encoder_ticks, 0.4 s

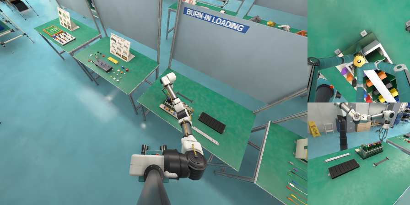R joints 57 8 -39 61 37 -106 130, 704 -136 167, 0 0 -100, -17 -99 0, 17, tips 0 -16 199, -3 15 194, -9 9 198. Torso joints 491. Base. Camera 44 -5 1197, 47 2 -88, 3 -100 0
2693,2134,1607,2745,2466,846,3524,17,0,-16,199,-3,15,194,-9,9,198,491,0,0,2048

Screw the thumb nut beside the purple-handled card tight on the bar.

2695,2133,1607,2741,2465,851,3526,0,1,-2,195,-4,2,194,2,-6,193,491,0,0,2048
